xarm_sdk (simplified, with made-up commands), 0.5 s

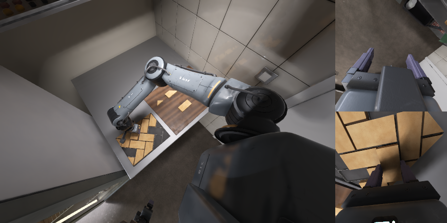R 472 -111 56, 0 0 -100, 94 35 0, 51. L 170 250 37, 0 0 -100, 0 -100 0, 94. Base. Head -64 67. Camera 185 -52 842, 17 -35 -92, -90 -43 0
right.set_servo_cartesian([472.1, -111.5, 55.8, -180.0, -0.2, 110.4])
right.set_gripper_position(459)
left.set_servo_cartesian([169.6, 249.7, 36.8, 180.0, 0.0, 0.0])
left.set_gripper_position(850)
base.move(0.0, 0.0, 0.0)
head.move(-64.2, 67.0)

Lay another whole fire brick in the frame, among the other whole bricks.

right.set_servo_cartesian([472.3, -112.5, 39.0, -180.0, -0.1, 110.3])
right.set_gripper_position(386)
left.set_servo_cartesian([169.6, 249.5, 36.7, 180.0, 0.0, 0.0])
head.move(-64.1, 67.0)
